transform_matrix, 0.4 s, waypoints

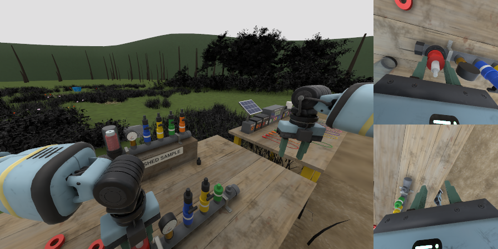R 602 -382 230, 0 -1 -100, -32 -95 1, 45. L 398 120 110, 1 -1 -100, 57 -82 1, 41. Base. Camera 216 0 501, 93 0 -37, 0 -100 0
right matrix: 0.947 -0.321 -0.004 0.602 -0.321 -0.947 -0.012 -0.382 0.001 0.012 -1.000 0.230; gripper: 0.045
left matrix: 0.824 0.567 0.008 0.398 0.567 -0.824 -0.009 0.120 0.001 0.012 -1.000 0.110; gripper: 0.041
base: 0.000 0.000 0.000

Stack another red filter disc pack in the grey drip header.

right matrix: 0.950 -0.311 -0.003 0.602 -0.311 -0.950 -0.009 -0.381 0.000 0.010 -1.000 0.229
left matrix: 0.824 0.567 -0.001 0.398 0.567 -0.824 -0.001 0.120 -0.001 0.000 -1.000 0.108; gripper: 0.055
